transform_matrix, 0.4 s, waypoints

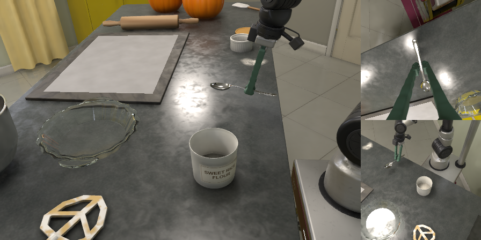R 277 -233 72, 21 -4 -98, 21 98 0, 7. Camera 334 570 520, 15 -81 -57, -99 -13 -7
matrix: -0.954 0.214 0.210 0.277 0.209 0.977 -0.043 -0.233 -0.215 0.003 -0.977 0.072; gripper: 0.007

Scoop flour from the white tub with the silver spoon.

matrix: -0.952 0.280 0.123 0.283 0.282 0.959 -0.002 -0.202 -0.119 0.033 -0.992 0.092; gripper: 0.000
